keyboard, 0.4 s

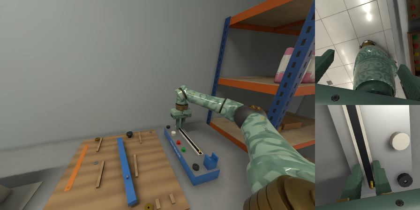R 136 347 547, 0 100 0, -96 0 -27, 20. L -369 361 -223, 6 100 -5, 25 3 97, 110. Base. Head -46 20. Camera 424, 0 35 94, 100 0 0

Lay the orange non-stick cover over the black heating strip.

R> d1 r46 s1
